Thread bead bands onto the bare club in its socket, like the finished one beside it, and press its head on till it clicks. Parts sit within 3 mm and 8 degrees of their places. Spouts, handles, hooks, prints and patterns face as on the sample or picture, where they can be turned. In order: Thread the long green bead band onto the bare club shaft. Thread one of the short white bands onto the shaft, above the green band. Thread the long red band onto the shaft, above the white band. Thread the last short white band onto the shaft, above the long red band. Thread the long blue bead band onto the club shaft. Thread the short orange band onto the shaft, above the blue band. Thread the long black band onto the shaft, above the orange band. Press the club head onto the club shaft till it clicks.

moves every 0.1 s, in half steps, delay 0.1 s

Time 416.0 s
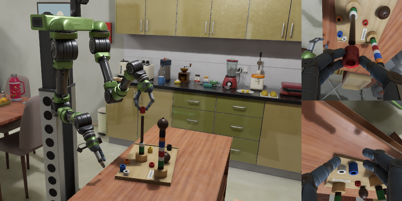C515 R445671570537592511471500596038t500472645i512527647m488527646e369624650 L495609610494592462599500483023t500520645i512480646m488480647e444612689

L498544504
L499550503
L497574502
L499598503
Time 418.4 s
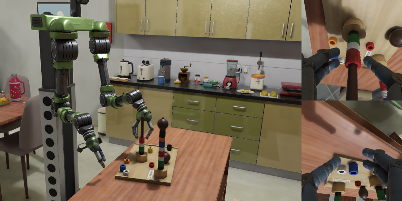C515 R446671570537592511471500596038t500472645i512527647m488527646e369624650 L494651615494592461599500486042t500530646i512471647m488471647e433623706

L425506532496482500500t500499500i500501500m500501500
L414516496496480500500t500496499i500503499m500504499
L413524461496478500500t500499500i500501500m500501500
L419532423496478500500i500501500m500501500
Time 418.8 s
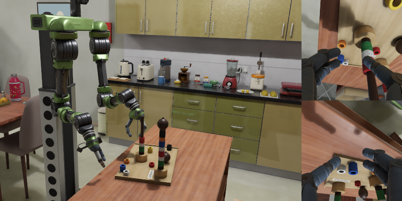C515 R445671570537592511471500596038t500472645i512527647m488527646e369624650 L483652619498591459600500495038t500528645i512473646m488473646e426626714

L432536394496478500500
L449542373494480499500
L464544364494482499500
L482548359494484499500
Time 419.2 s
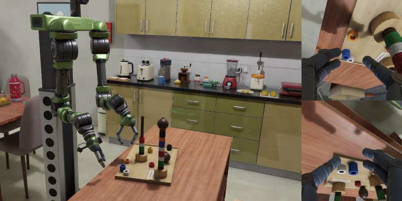C515 R446671570537592511471500596038t500472645i512527647m488527646e369624650 L474657605502590457600500505039t500529645i512473646m488473647e424624707

L497548359496486500500
L512550364496488500500
L523550373497488499500
L525542398497490499500
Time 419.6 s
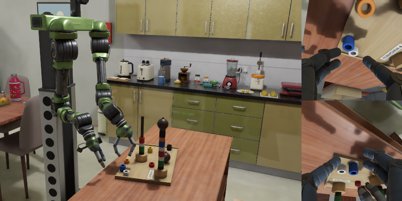C515 R446671570537592511471500596038t500472645i512527647m488527646e369624650 L473666581506589455599500514039t500529645i512473646m488473647e427617689

L522532427
L514518460
hold
hold
